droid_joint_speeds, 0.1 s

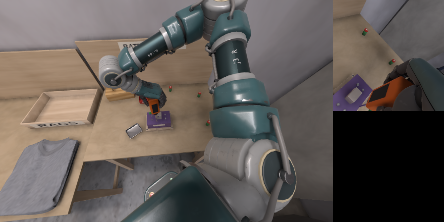R joints 116 36 -120 118 -76 106 0, 404 -174 257, -2 0 -100, -28 -96 1, 36, tips 14 19 124, 21 70 125, 5 70 126, -13 70 122, -28 66 109. Torso joints 807. Base. Head -35 56. Camera 112 -44 656, 46 -32 -83, -57 -82 0

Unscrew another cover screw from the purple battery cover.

[-0.12, -0.11, 0.00, -0.27, -0.10, -0.02, -0.14, 0.78, 0.000, 0.000, 0.000, 0.000, 0.000, 0.000, 0.000, 0.000, 0.000, 0.000, 0.000, 0.000, 0.000, 0.000, 0.000, 0.000, 0.000, 0.000, 0.00, 0.00, 0.00]
